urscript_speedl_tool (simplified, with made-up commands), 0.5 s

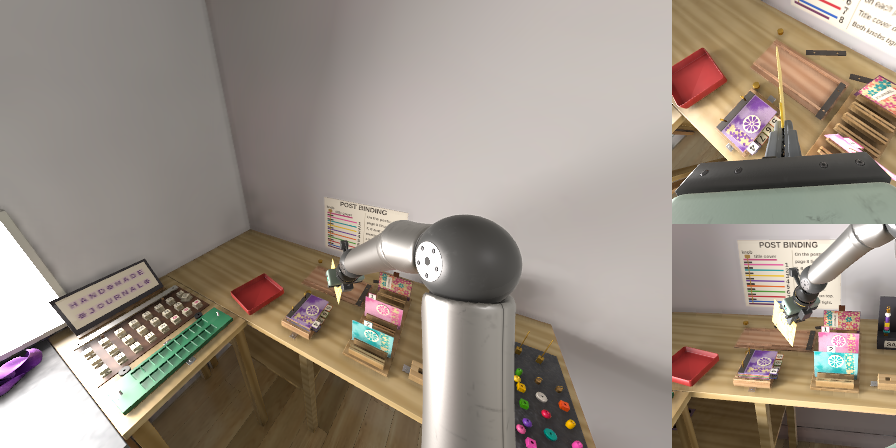R 13 544 603, -16 82 55, 97 2 25, 2. Base. Camera 736, 0 46 89, 100 0 0

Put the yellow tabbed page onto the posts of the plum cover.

speedl(in_tool([-0.049, -0.085, 0.026, 0.11, 0.29, 0.57]), a=5)
rq_move(254)
set_base([0.000, 0.000, 0.000])
